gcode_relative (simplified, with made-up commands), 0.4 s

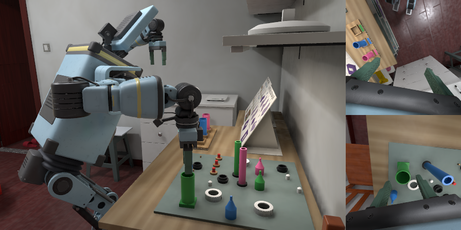R 83 -615 141, 0 0 -100, 58 81 0, 61. L 484 120 403, 0 0 -100, 0 100 0, 110. Base. Camera -384 -1179 476, 58 78 -24, 80 -60 -3

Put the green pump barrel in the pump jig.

T1 G91 G1 X-1.4 Y-0.7 Z-2.9
